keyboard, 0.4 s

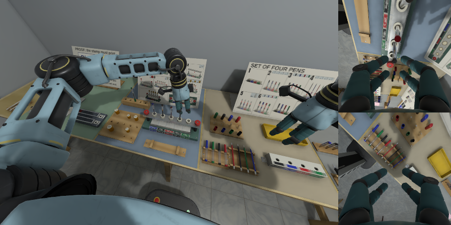R 356 309 176, 0 100 0, 82 0 57, 30, tips 19 -23 131, 19 23 131, -19 24 131, -19 -23 131. L 71 386 350, 25 97 -3, 8 1 100, 24, tips 19 20 131, 19 -20 131, -19 -19 131, -19 19 131. Base. Head 15 50. Camera 567, 0 77 64, 100 0 0

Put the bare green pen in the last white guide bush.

L> a46 r32 w31 e1 x1
